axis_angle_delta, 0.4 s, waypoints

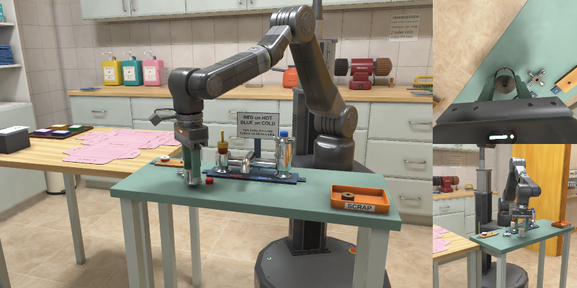R 386 -540 868, 0 1 -100, -93 -36 0, 43. Camera 1239 -562 1175, -96 10 -27, 11 99 -3

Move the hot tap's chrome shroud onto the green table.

position: 0.1 -0.1 -1.6; rotation: -0.38 -0.93 0.00 0.4; gripper: 6.0
